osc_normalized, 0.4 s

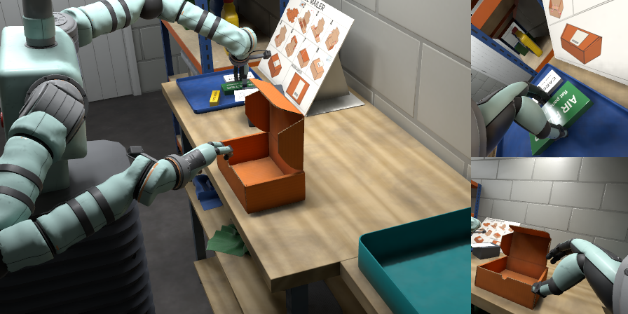R 325 -299 1030, 38 66 -64, 88 -5 47, 50, tips 13 8 105, 18 71 106, 3 71 106. L 598 404 880, 0 0 -100, -8 -100 0, 52, tips 13 -6 105, 17 -71 105, 3 -71 105. Base. Camera 97 -1392 1659, 22 85 -49, 96 -29 -7

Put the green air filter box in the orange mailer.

[0.000, 0.000, 0.000, 0.000, 0.000, 0.000, -0.22, 0.000, 0.000, 0.000, 0.000, 0.000, 0.000, 0.000, 0.000, 0.000, 0.001, -0.003, 0.346, 0.000, 0.000, 0.000, 0.04, -0.011, 0.143, 0.039, 0.004, -0.097, 0.023, 0.002, -0.048, 0.014, 0.000, 0.000, 0.000]
